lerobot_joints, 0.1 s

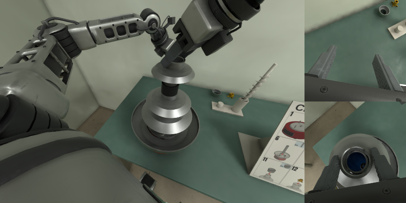R joints 116 11 -83 99 -74 60 19, 356 151 387, 15 60 -78, 97 -26 -1, 53. L joints 101 57 -92 93 -92 57 13, 591 255 281, 59 -27 -76, -42 -91 0, 64. Torso joints 339. Base. Head 35 45. Camera 107 46 494, 58 41 -71, 57 -82 0
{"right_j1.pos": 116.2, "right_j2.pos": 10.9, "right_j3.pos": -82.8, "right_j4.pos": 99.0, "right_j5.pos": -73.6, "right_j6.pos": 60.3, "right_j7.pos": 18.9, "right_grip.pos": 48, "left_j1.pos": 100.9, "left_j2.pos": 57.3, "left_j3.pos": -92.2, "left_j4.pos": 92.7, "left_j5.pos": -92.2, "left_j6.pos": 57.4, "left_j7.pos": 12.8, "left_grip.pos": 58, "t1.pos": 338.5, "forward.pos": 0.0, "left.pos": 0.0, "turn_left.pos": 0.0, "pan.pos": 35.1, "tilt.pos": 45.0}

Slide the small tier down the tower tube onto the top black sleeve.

{"right_j1.pos": 114.4, "right_j2.pos": 11.3, "right_j3.pos": -84.8, "right_j4.pos": 101.5, "right_j5.pos": -76.5, "right_j6.pos": 57.8, "right_j7.pos": 20.3, "right_grip.pos": 39, "left_j1.pos": 100.9, "left_j2.pos": 57.2, "left_j3.pos": -92.2, "left_j4.pos": 92.6, "left_j5.pos": -92.2, "left_j6.pos": 57.4, "left_j7.pos": 12.8, "left_grip.pos": 58, "t1.pos": 338.6, "forward.pos": 0.0, "left.pos": 0.0, "turn_left.pos": 0.0, "pan.pos": 35.0, "tilt.pos": 45.0}
